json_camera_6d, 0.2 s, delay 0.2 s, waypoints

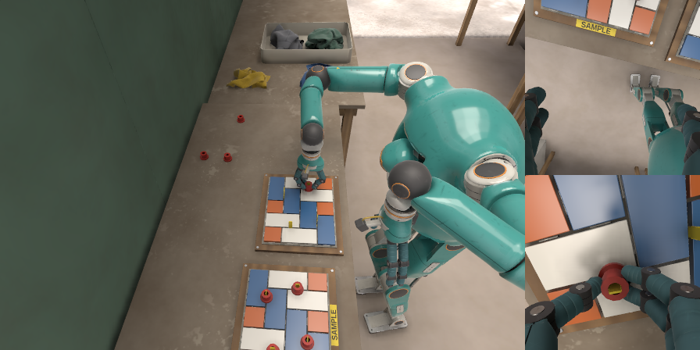R 168 34 1267, 6 68 73, -96 -18 24, 16, tips 0 -17 145, 12 17 146, -12 16 146. L 276 172 803, 5 69 72, -9 -71 69, 126, tips 0 75 145, 12 -74 147, -12 -74 147. Base. Camera 995, -5 -69 -72
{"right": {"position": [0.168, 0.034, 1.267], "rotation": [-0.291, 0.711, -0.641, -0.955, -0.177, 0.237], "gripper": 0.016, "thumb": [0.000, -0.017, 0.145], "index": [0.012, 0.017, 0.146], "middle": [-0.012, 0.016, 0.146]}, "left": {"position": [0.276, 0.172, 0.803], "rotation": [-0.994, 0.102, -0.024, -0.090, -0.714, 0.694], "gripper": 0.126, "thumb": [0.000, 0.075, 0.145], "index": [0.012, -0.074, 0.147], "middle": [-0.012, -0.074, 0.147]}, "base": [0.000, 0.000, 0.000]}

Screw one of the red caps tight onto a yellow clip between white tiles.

{"right": {"position": [0.167, 0.035, 1.266], "rotation": [-0.693, 0.553, -0.463, -0.719, -0.481, 0.501], "gripper": 0.002, "thumb": [0.000, 0.001, 0.137], "index": [0.012, 0.002, 0.140], "middle": [-0.012, 0.002, 0.141]}, "left": {"position": [0.276, 0.171, 0.802], "rotation": [-0.994, 0.102, -0.024, -0.090, -0.714, 0.695], "gripper": 0.126, "thumb": [0.000, 0.075, 0.145], "index": [0.012, -0.074, 0.147], "middle": [-0.012, -0.074, 0.147]}, "base": [0.000, 0.000, 0.000]}
